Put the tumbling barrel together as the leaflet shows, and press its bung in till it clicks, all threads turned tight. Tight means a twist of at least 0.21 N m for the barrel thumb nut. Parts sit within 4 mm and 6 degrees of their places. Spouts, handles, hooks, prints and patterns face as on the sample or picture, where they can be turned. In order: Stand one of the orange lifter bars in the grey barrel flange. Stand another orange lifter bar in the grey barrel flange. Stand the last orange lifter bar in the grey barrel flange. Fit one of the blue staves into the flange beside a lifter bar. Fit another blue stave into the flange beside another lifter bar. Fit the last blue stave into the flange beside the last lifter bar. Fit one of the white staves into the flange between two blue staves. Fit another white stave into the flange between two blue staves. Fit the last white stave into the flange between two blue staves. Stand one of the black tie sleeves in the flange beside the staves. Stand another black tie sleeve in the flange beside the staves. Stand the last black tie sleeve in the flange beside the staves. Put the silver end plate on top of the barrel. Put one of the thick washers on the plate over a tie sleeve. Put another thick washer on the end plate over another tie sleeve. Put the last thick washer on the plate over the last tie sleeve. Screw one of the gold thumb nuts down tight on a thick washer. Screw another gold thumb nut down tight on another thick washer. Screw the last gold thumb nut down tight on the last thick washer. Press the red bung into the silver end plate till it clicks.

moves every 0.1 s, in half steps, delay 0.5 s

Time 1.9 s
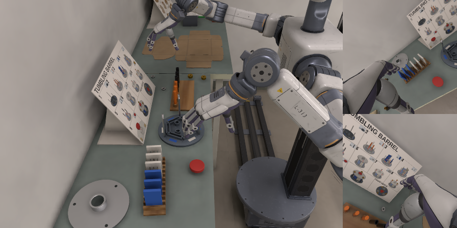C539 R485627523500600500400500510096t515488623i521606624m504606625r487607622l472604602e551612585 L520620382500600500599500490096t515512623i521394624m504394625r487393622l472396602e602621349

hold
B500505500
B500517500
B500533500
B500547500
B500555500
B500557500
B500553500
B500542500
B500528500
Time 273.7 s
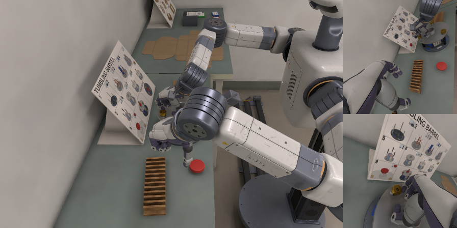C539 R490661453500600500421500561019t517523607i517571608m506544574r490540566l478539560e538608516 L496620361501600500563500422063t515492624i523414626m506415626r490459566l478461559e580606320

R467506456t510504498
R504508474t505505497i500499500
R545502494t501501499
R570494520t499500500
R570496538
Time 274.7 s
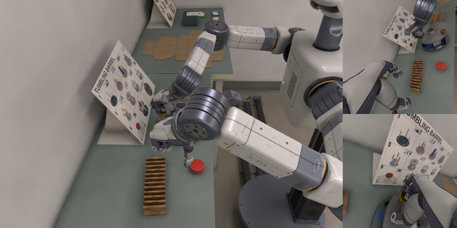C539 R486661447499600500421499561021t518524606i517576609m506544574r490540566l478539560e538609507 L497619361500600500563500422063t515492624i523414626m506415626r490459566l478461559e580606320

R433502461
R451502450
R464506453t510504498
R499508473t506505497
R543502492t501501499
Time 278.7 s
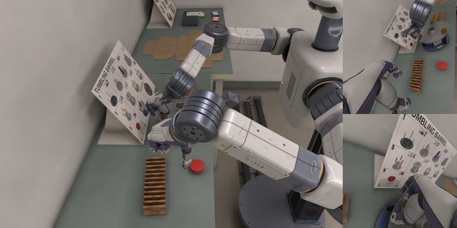C539 R483662445500600501421500561018t518524606i517570607m506544574r490540566l478539560e538609506 L496620360501600500563499422063t515492624i523414626m506415626r490459566l478461559e580606320

R444500492
R432502463i500501500
R458502459
R497502482
R516504500t511503498
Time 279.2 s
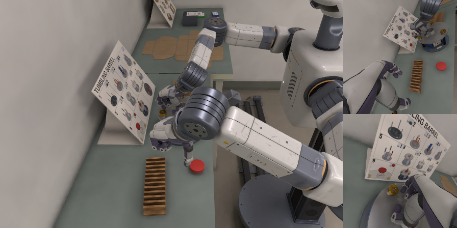C539 R489662454500600500421500561018t517524606i517570607m506544574r490540566l478539560e538609516 L497619361500600500563500422063t515492624i523414626m506415626r490459566l478461559e580606320

R518504507t506502498
Rt503501499
Rt499500500
hold
hold
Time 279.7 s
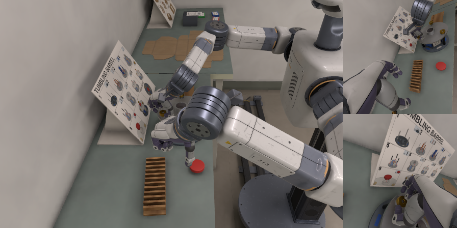C539 R483662449500600500420500560020t516523607i517571608m506544574r490540566l478539560e538610508 L497619360500600500563500422063t515492624i523414626m506415626r490459566l478461559e580606320

Rt499499501
hold
R502500501
hold
hold
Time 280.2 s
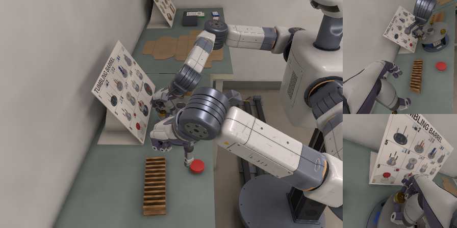C539 R484662449500600500421500561019t518524606i517571608m506544574r490540566l478539560e538609510 L497620361500600500563500422063t515492624i523414626m506415626r490459566l478461559e580606320

hold
hold
R498500499500484500500
R496500499500466500500
R496500502500444500500
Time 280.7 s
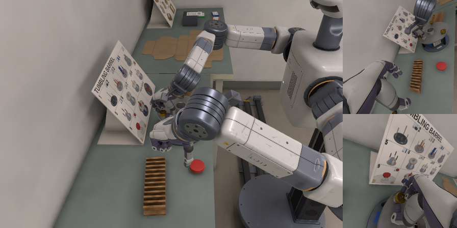C539 R484662449500600500421500561019t517523607i517571608m506544574r490540566l478539560e538609510 L497620361500600500563500422063t515492624i523414626m506415626r490459566l478461559e580606320

R497500503500428500500t500505500i500495500
R499500502500416500500
R498500499498418499500t500503500
R497500500497446500500t500498500i501495500
R496500502499480502500i500495500
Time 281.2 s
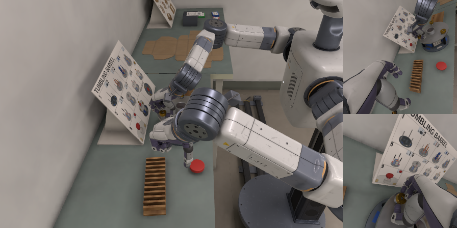C539 R484662449500600501410500544019t517523607i517571608m506544574r490540566l478539560e538609515 L497620360500600500563500422063t515492624i523414626m506415626r490459566l478461559e580606320

R499500502499510502500
R501500498500528500500t500508497i501494497m500500499r500500499l501501499
R501500498500536500500t501517494i503488493m500500497r500500497l501500497
R501500498500538500500t502523490i504482488
R500498500500540500500t502520491m500500497r500500497l501500497
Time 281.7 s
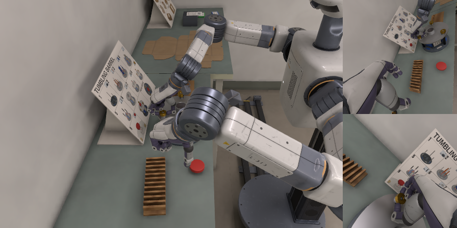C539 R483662449500600500400500493015t518524607i518564608m506544574r490540566l478539560e540610528 L497619361500600500563500422063t515492624i523414626m506415626r490459566l478461559e580606320

R500498500500540500500t503521491i503481489m501500497r500500497l501500497
R500498500500540500500t505521491m501500497
R500498503500538500500m500500497r500500497l500500498
R500498503500540500500m500500497r500500497l500500498
R500500503500540500500
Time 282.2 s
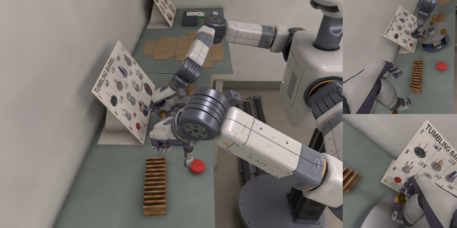C539 R484662449500600500402500517011t516527606i519563607m506544571r490540563l479539557e539609524 L497620361500600500563500422063t515492624i523414626m506415626r490459566l478461559e580606320

R500500503500540500500t508521489m500500497r500501498l500501498
R502500501500536500500e497510463
R500500503500524500500
R500500503500512500500i503481490m500501498r499501499l500501499
hold
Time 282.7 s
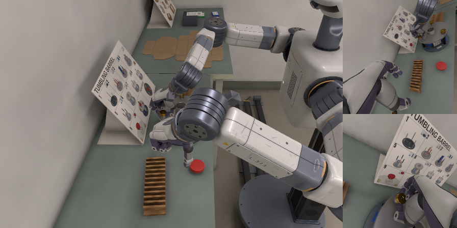C539 R484662449500600500412500548010t513528607i519563607m506544567r490540559l479539554e538609515 L497620360500600500563500422063t515492624i523414626m506415626r490459566l478461559e580606320

hold
Rt508516493i502485493r500501499
Rt503506498i501494498r501500500
Rt500499500i500501500m500500501
Rt499497500i499503500r500499501
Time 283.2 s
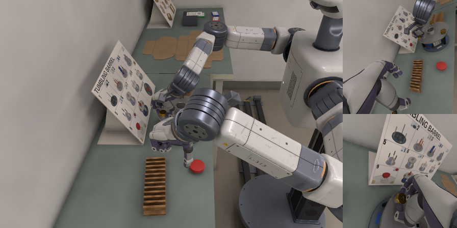C539 R484662449500600500424500565010t512529607i519563607m506544564r490541557l479541552e538610509 L497620360501600500563500422063t515492624i523414626m506415626r490459566l478461559e580606320

Rt499495500i499504499
hold
Rt500497499
R500500497t502500499i500502500m500499502r500500502l500499501
R500496497t503499499i499503500m500499505l500499504 L502502501t500503500i500497500m500496500
R501482498t504499500m500500506r500501505l500499503 L502508507
R502464504m500500506r500500504l501499506 L505516515t500503500
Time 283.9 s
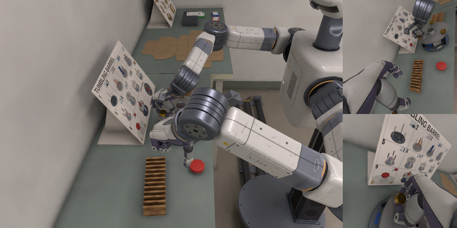C539 R484662450500600500424500565017t511525607i518567607m506545564r490541557l478541551e538610509 L497620361500600500563500422063t515492624i523414626m506415626r490459566l478461559e580606320

R512450523500496500500t502500500m500500505 L509524521
R524446549501492498500t502500500m500499504r500500502 L511528525
R537448576500488500500r500500502l500500502 L512534529
R544454593500484500500e526460614 L514538536
R546460600500482500500r500500502e538454619 L516544540
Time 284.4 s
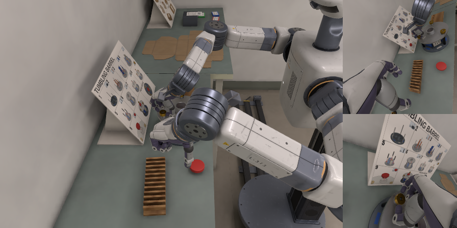C539 R484660449500600500424500565020t514522606i517571607m506544569r490541561l478540555e538609508 L497620361500600500563500422068t515495624i523411626m506411626r490459566l478461559e580606320

R549464600501482498500 L518546541
R551466601501484498500 L516548540
R549468600501484498500 L515546541
R548468601501482498500 L515546541
R548468601498482499500 L516546540
